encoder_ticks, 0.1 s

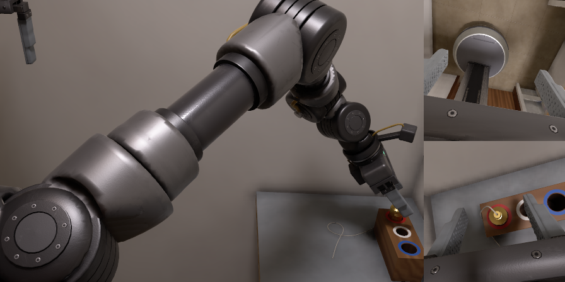R joints -58 141 -4 76 -47 6 -146, 495 -754 930, -3 -64 -76, -100 5 0, 70. L joints 152 -9 -125 83 -49 66 -172, 456 -31 1212, 0 0 -100, 0 -100 0, 110. Torso joints 683. Camera -248 -421 1483, 86 4 -51, 5 -100 1
1387,3657,1998,2911,1517,2119,384,70,3777,1941,631,2987,1495,2800,91,110,683

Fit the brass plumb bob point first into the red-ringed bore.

1425,3654,2034,2945,1459,2102,376,70,3777,1943,632,2990,1495,2797,93,110,684
